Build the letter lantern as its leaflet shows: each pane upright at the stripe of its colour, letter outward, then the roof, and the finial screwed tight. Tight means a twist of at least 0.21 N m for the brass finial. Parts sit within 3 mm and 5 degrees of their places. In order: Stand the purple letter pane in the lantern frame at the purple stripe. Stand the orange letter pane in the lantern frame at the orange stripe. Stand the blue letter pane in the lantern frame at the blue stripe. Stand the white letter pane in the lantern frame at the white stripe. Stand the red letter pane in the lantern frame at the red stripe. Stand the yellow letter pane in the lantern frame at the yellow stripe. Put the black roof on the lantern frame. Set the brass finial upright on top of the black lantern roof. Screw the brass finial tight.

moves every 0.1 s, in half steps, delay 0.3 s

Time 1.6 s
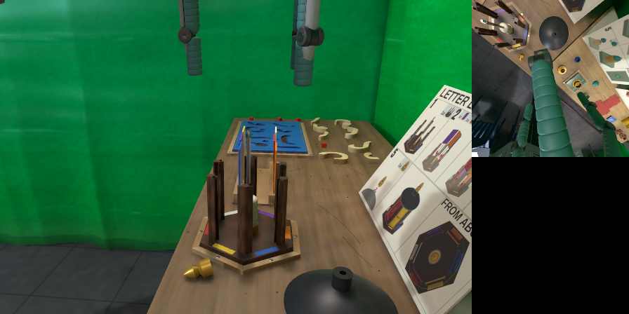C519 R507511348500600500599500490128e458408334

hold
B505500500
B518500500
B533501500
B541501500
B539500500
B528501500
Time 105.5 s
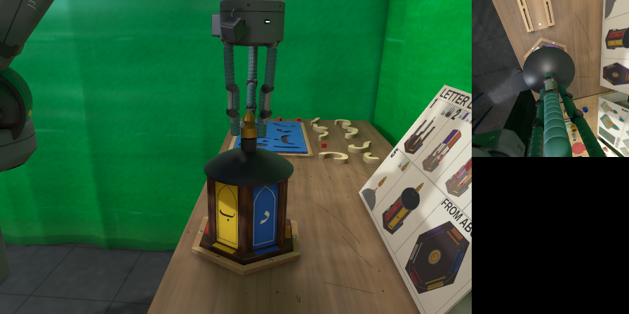C519 R504539404499600501587501550036e452459379

hold
hold
R500500500500500500485
hold
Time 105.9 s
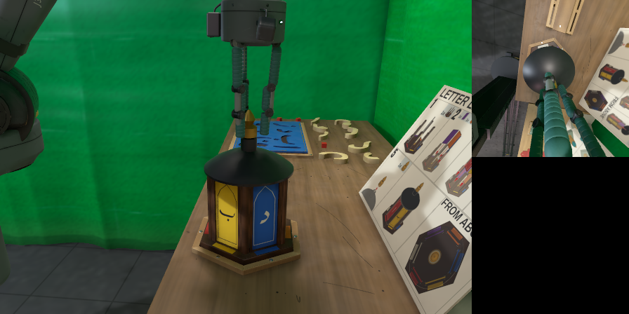C519 R504539404498600501560500580036e453459378

hold
hold
hold
hold
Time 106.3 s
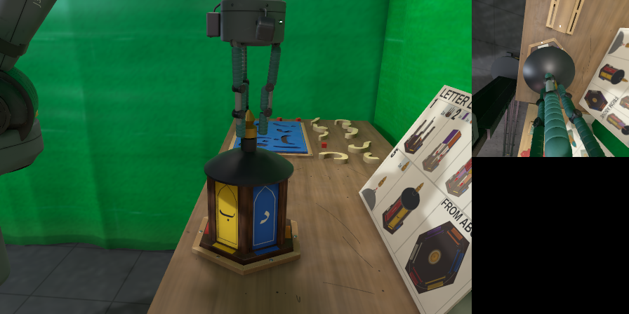C519 R504539404498600501560500580028e453459378

R500500500500526500500e498506506
R500500500500572500500
R500500500500604500500
R501500501500612500500
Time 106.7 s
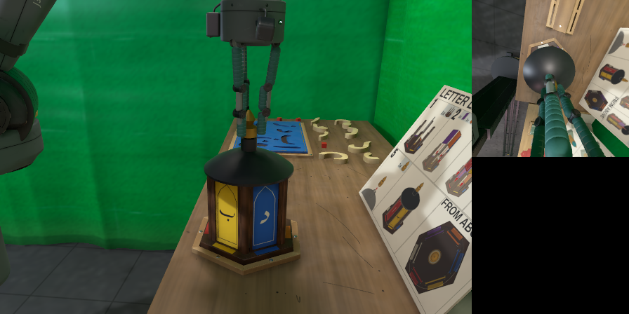C519 R504539404498600501562501578027e453459378

R501500501500612500500
R501500501500612500500
R501500501499612499500
R501500501499612499500
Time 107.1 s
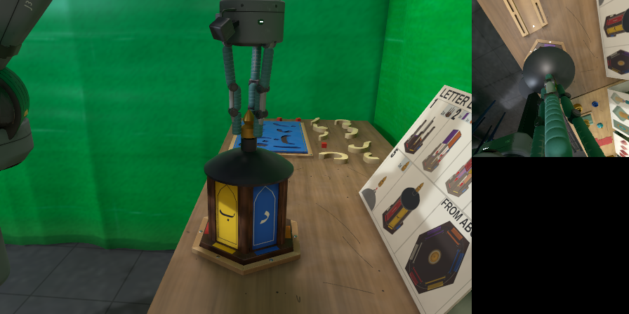C519 R504539404499600502599501513027e452460379

R501500501501614499500
R503500500501614499500e490512505
R503500500500612497500
R503500500500612497500
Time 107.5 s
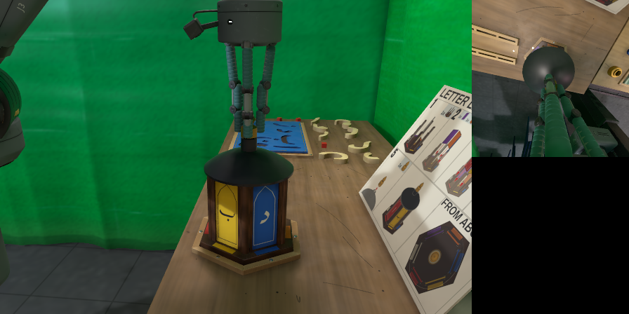C519 R504539404501600502574501433027e450461380

R503500500499612499500
R503500500499612499500
R503500500500612497500
R503500500500612497500
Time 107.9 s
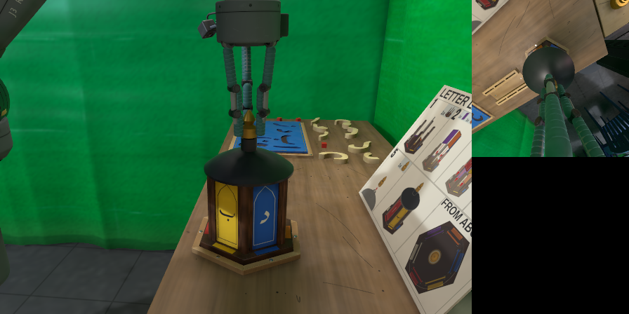C519 R504539404502600501497501400027e449463381

R503500500500614497500
R501500499499614499500
R501500499499612499500e503518505
R501500499499612499500
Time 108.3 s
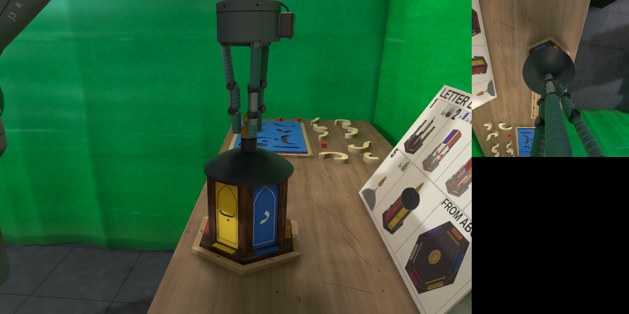C519 R504539404501600499422500437027e449465382

R501500499499612499500
R501500499499612499500
R501500499499612499500
R501500499497614500500
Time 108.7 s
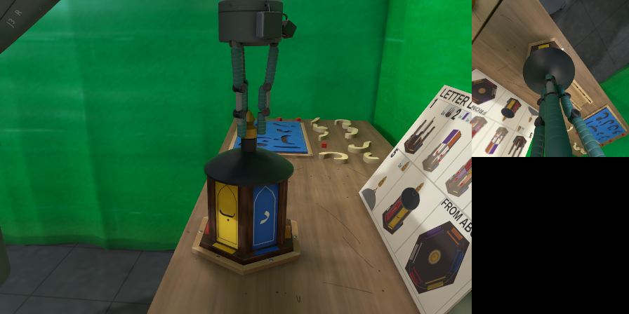C519 R504539404500600499402500518027e450469383

R501500499497588500500
R501500499497540500500
hold
hold
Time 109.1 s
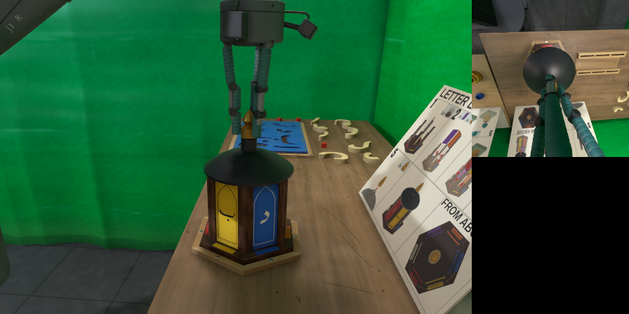C519 R504539404498600499448500586027e451471384

R501500499500500500510
R501500499500500500509
hold
hold
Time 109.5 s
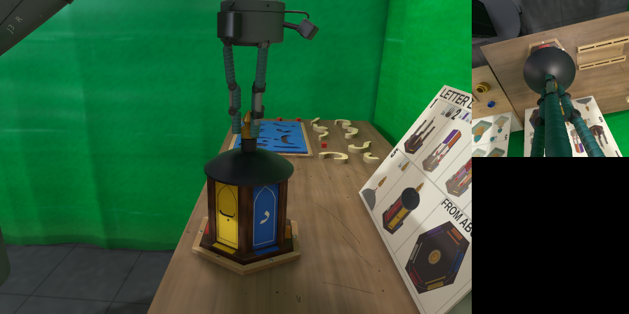C519 R504539404498600499457500590027e451472384

R499502501500492500500
R499500501500452500500
R500500500500410500500
R500500500499390501500e496492502
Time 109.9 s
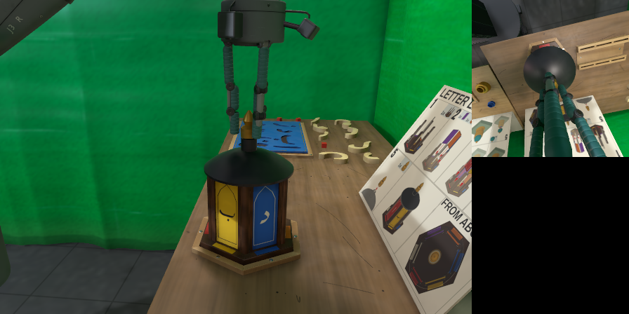C519 R504539404498600499456501590036e452472384

R500500500499388501500
R500500500500388500500
R500500500501388501500
R500498500501386501500
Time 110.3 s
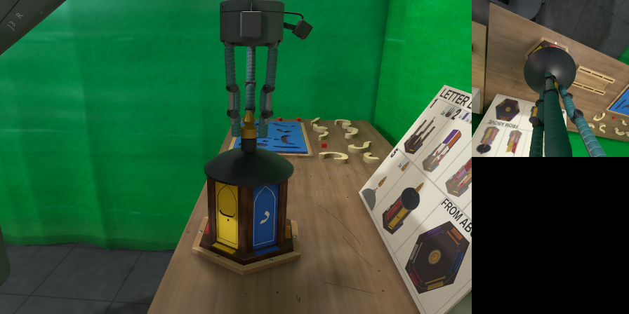C519 R504539404499600497409501542036e451470384

R500500500500388500500
R499500501500388500500
R500500500500388500500
R500500500500388503500
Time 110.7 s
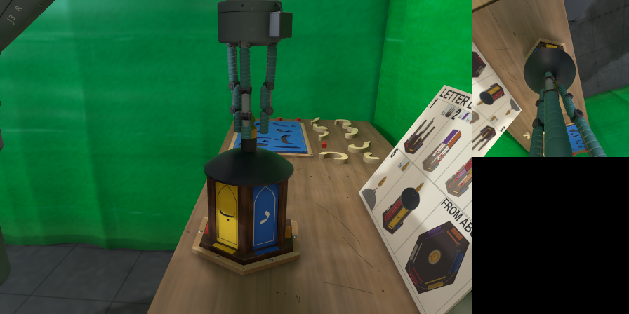C519 R505539404502600498409501459036e449467383

R500500500500388503500e501496496
R500500500501388501500
R499500501500388500500
R500500500500388500500
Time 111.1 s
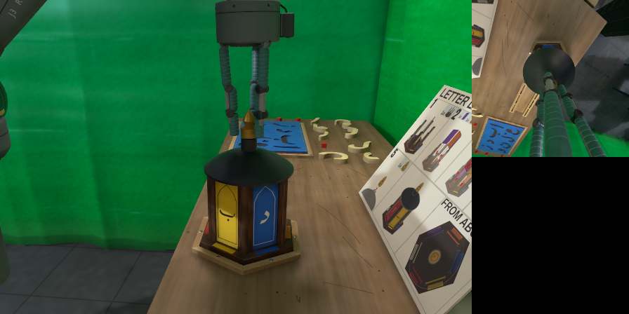C519 R504539404502600500472500404036e448464382

R503500500500388500500
R500500500500388503500
R499500501500386503500
R500500500500386500500
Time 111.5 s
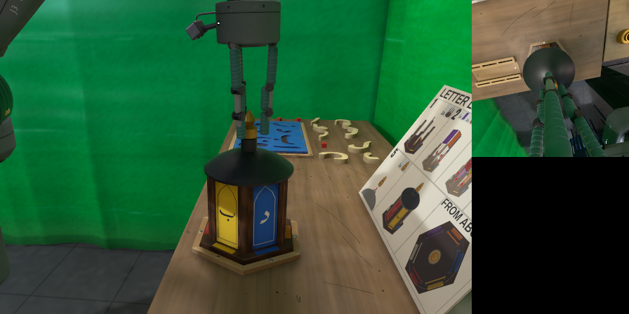C519 R504539404502600502555500416036e449462381

R499500499500388500500
R499498499500388500500
R500500500499388501500
R501500501500388503500e510502501
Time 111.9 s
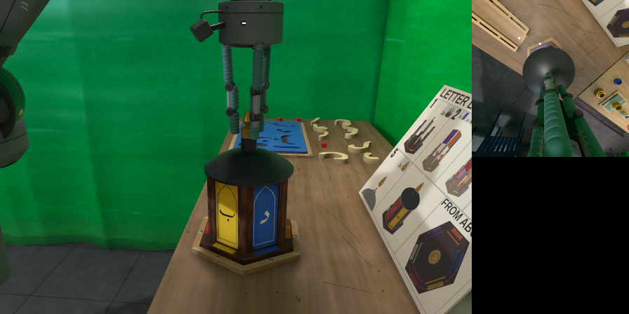C519 R504539404500600502599500488036e450460379

R500500500501396501500
R499500499500436500500
R500500500500478500500
R500500500
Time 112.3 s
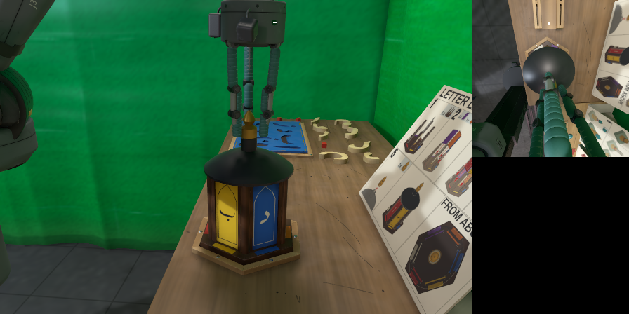C519 R504539404498600501574501567036e453460379

R500500500
R500500500500502500485
hold
hold
